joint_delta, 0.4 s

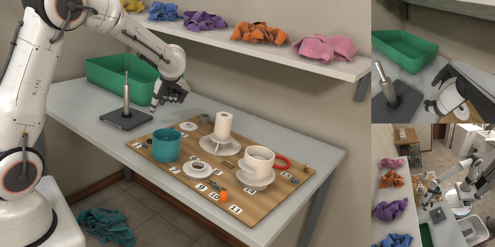R joints -16 18 103 43 39 -56, 624 311 77, -16 34 -93, 87 49 3, 31, tips 21 30 177, 21 103 178, 9 61 105, -14 58 92, -31 57 82. Torso joints 373. Base. Camera 19 -666 572, 54 71 -44, 82 -57 8

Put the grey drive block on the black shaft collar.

R567595351423582511500t500500500i500499500m500500499r500499502l500499502 B500500500
